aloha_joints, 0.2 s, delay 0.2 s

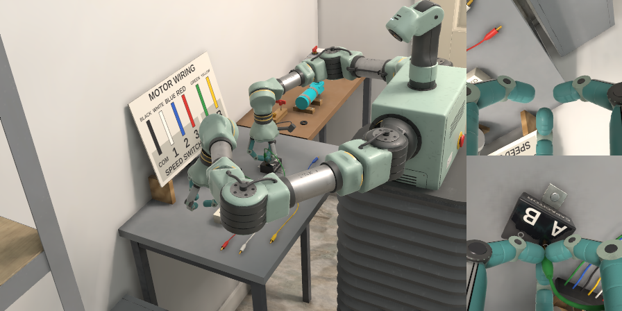R joints 83 23 -93 87 -128 101 123, 534 -95 41, 1 0 -100, -1 100 0, 4, tips 0 -9 131, 9 5 132, -10 6 133. L joints 94 64 -87 119 -138 107 110, 490 349 172, 32 9 -94, -1 100 10, 22, tips 0 19 133, 16 -9 132, -17 -9 132. Torso joints 384. Base. Camera -302 1339 1076, 48 -71 -52, -86 -51 -9
[1.634, 1.124, -1.518, 2.068, -2.413, 1.862, 1.915, 0.15, 0.000, 0.019, 0.133, 0.016, -0.009, 0.132, -0.017, -0.009, 0.132, 1.442, 0.407, -1.619, 1.526, -2.236, 1.759, 2.150, 0.03, 0.000, -0.009, 0.131, 0.009, 0.005, 0.132, -0.010, 0.006, 0.133, 0.384, 0.000, 0.000, 0.000]

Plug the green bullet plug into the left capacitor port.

[1.636, 1.128, -1.517, 2.076, -2.413, 1.865, 1.917, 0.15, 0.000, 0.019, 0.133, 0.017, -0.010, 0.132, -0.017, -0.009, 0.132, 1.445, 0.408, -1.621, 1.533, -2.235, 1.764, 2.152, 0.09, 0.000, 0.009, 0.117, -0.015, -0.008, 0.108, 0.015, -0.009, 0.108, 0.384, 0.000, 0.000, 0.000]
